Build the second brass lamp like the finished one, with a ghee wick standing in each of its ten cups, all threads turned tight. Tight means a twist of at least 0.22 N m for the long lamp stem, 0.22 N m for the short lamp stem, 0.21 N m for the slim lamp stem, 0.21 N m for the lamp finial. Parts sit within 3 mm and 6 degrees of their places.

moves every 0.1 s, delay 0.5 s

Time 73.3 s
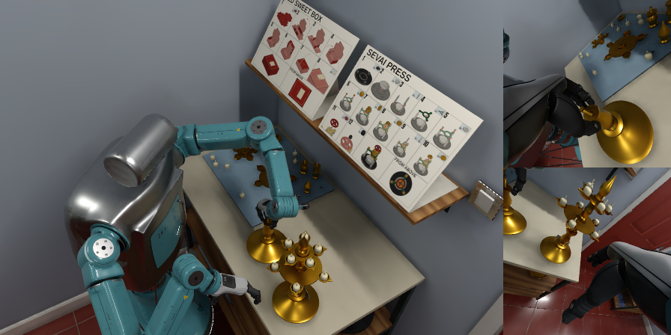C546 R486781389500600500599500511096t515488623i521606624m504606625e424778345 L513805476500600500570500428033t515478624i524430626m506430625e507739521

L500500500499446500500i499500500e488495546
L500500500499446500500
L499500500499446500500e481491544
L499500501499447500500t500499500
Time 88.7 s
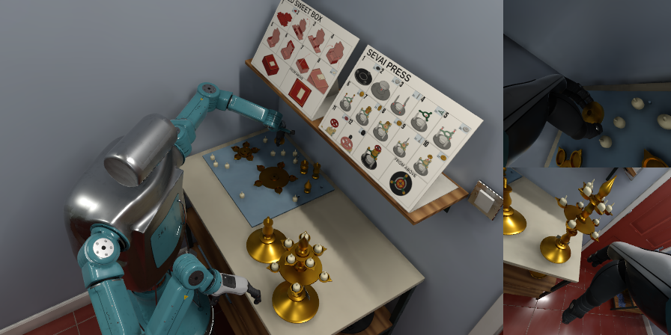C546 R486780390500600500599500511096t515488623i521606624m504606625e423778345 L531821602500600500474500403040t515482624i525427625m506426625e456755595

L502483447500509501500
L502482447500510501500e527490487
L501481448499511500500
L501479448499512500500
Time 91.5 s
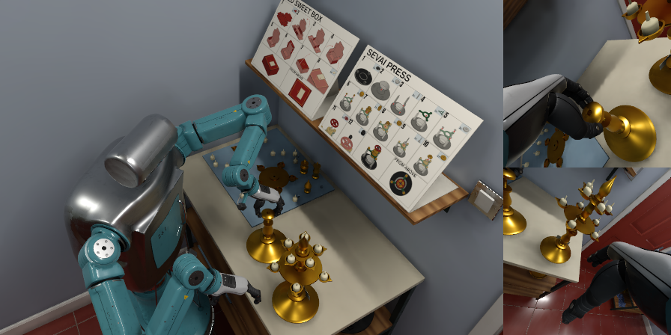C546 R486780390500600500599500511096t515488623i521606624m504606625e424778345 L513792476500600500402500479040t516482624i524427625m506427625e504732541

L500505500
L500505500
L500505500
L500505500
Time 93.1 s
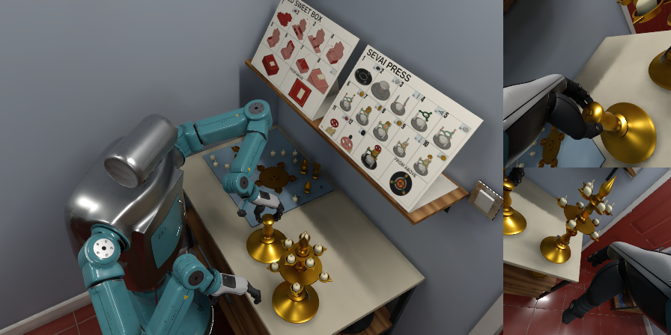C546 R486780390500600500599500511096t515488623i521606624m504606625e424778345 L513801477501600501402501479040t516482624i524427625m506427625e505737540

Lt500490499i500505500m500505499
Lt501500500i500501500m500501500
Lt500501500i500499500m500499500
Lt500501500i500498500m500498500
Lt500501500i500498500m500498500
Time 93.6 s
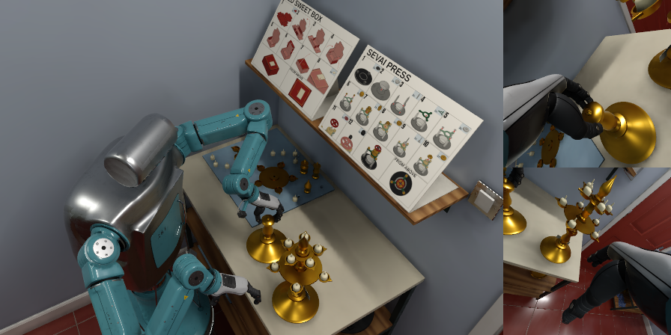C546 R486780390500600500599500511096t515488623i521606624m504606625e423778345 L513802477501600501402501479041t516482624i524426626m506427625e505737540

L500498500t500502500i500497500m500497500
L500488500t500507500i500493500m500493500
L501477502500499500500t500505500
L504468511500496500500t500503500
L510465522500493500500
L516472535500489500500e486490533
L521483545500486500500e483495537
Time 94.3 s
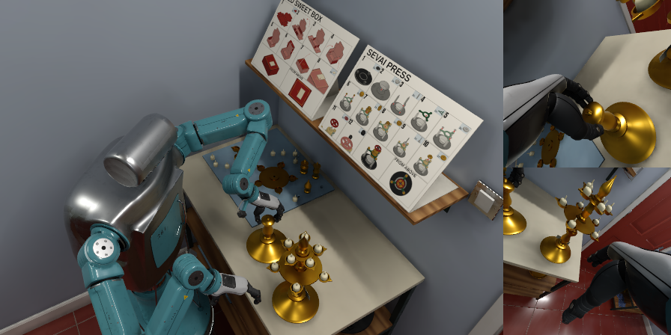C546 R486781390500600500599500511096t515488623i521606624m504606625e423778345 L513801477501600501402501479048t516486625i524423626m506423626e505736540

L522489550500485500500
L523492551500484500500
L523494551500484500500t500499500
L523497551501484500500
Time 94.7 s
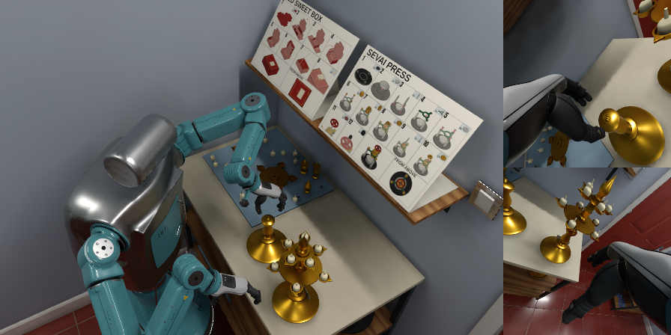C546 R486780390500600500599500511096t515488623i521606624m504606625e423778345 L516787483501600501404501471057t515490625i524418626m507418626e501731549

L522502551501484500500
L523508550500484500500
L522513549500484500500e484511520
L521518548501485499500e487510515
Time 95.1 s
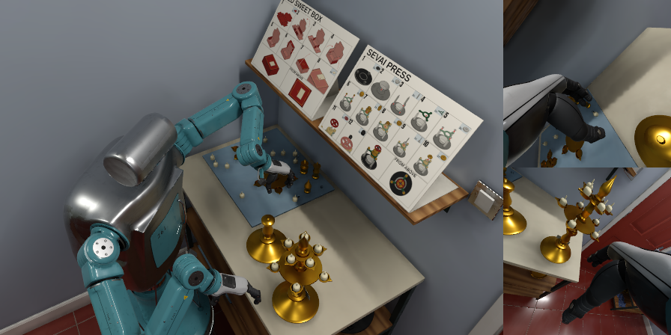C546 R486781390500600500599500511096t515488623i521606624m504606625e423778345 L525783504500600500413500451057t515490625i524418626m507417626e493733566

L521522546501486499500
L521526544500486499500
L520528543500486499500
L519530543500486500500
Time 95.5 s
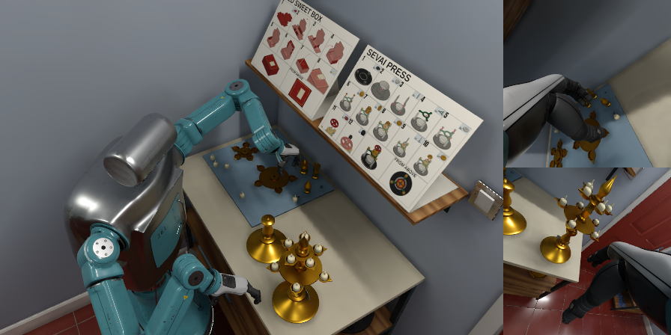C546 R486780390500600500599500511096t515488623i521606624m504606625e423778345 L535784526499600500427500431057t515489625i524418626m507417626e486739576

L519531542500487500500
L518531541500487499500
L516528537500488499500e504504497
L515524531500490499500
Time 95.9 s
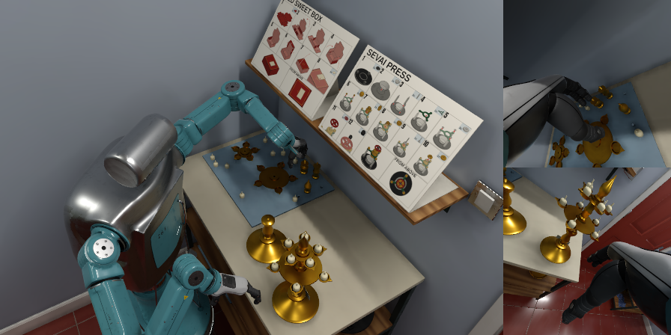C546 R486780390500600500599500511096t515488623i521606624m504606625e424778345 L544794545500600500443500418057t515489625i524418626m507417626e482744580

L512517522501493499500
L507512514501496499500
L504506507500498499500
L501502502
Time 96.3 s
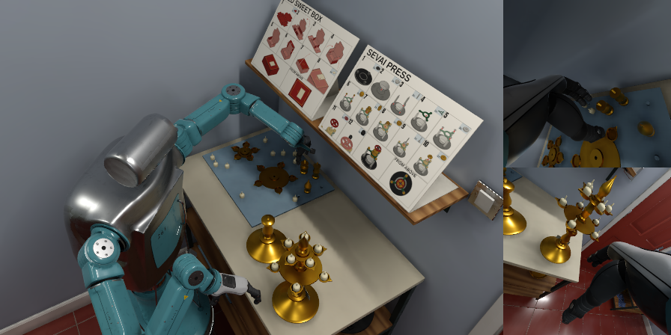C546 R486780390500600500599500511096t515488623i521606624m504606625e423778345 L552807563499600500461499408057t515489625i524418626m507417626e482748580

hold
hold
hold
L500511500t500499500m500501500
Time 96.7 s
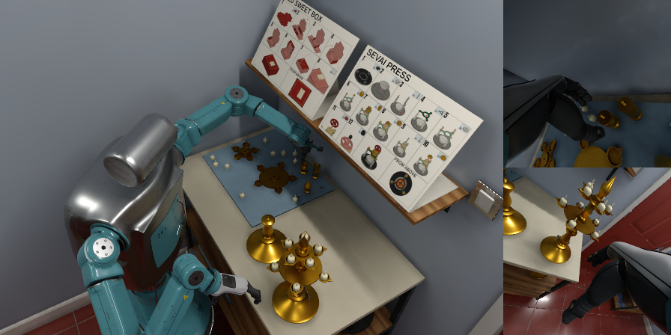C546 R486781390500600500599500511096t515488623i521606624m504606625e423778345 L556814572500600500470500405057t515489625i524418626m507417626e484749579

L500522500t500493499i499503499m500504499
L501526500t500498500i499500500m500501500
L501522500t500493499i499504499m500504499
L500515500t500502500i500501500m500499500
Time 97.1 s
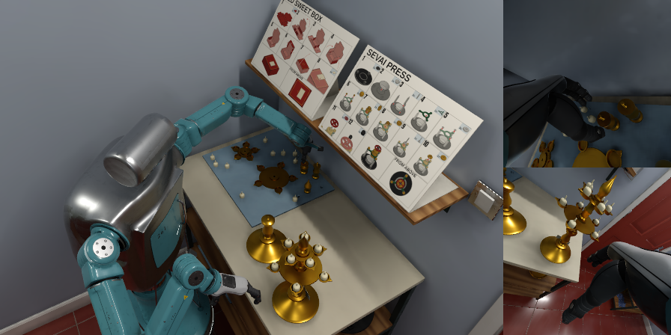C546 R486780390500600500599500511096t515488623i521606624m504606625e423778345 L556814572500600500470500405057t515489625i524418626m507417626e484749579

L500509500m500499500
L500505500m500499500
Li500499500
hold
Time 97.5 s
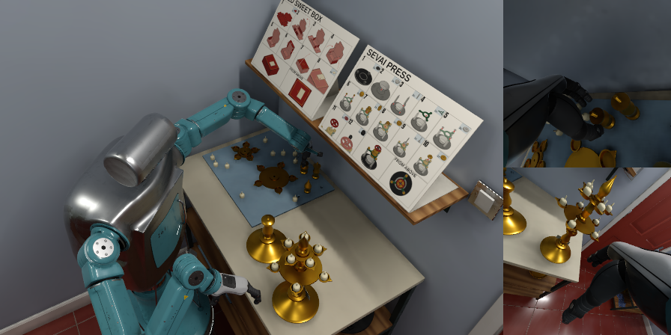C546 R486781390500600500599500511096t515488623i521606624m504606625e423778345 L557824572500600500470500405050t516485624i523419625m506420625e486752577

hold
Lt500495500i500505500m500505500
hold
Lt500495500i500505500m500505500
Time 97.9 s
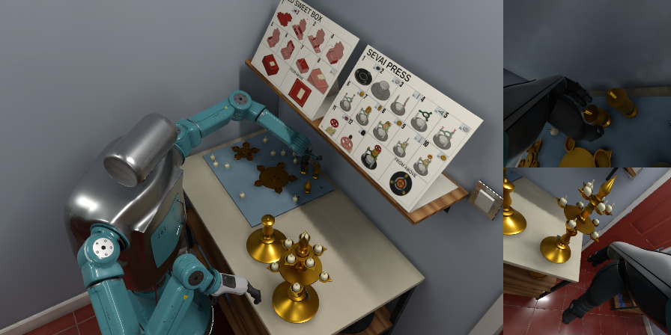C546 R486780390500600500599500511096t515488623i521606624m504606625e423778345 L556826572500600500470500405052t515487624i523420625m507420625e486753577

Lt500496500i500505500m500504500
Lt500496500i500505500m500504500
Li500505500m500504500
Lt499497500i500505500m500504500
Lt499497500i500505500m500504500
Lt500496500i500502500m500504500
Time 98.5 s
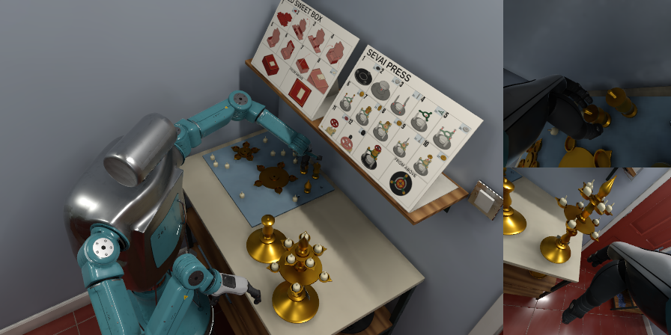C546 R486780390500600500599500511096t515488623i521606624m504606625e423778345 L556826572500600500470500405042t516482624i523425625m506425625e486753577

Lt500496500i500499500m500504500
Lt500497500i500503500m500501500
Lt501489497i499508498m500504498
Lt501484496i499510497m500507497
